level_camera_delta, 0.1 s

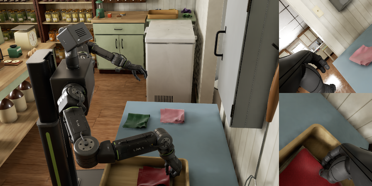R 103 866 872, -33 94 5, 94 34 -12, 0, tips 13 34 103, 19 47 105, 5 47 104, -9 36 47, -19 36 43. L -4 749 1605, 47 87 -16, -83 50 26, 34, tips 12 -16 104, 20 -62 106, 5 -63 105, -8 -34 55, -18 -33 50. Base. Camera 1675, -1 47 88, 100 3 0

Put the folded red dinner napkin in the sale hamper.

R507505499500500500499t502507497i500496498m500497498r500500500l500500500 L500500500500500500501t500500500i500499500m500500500r500500500l501501500 B500500500
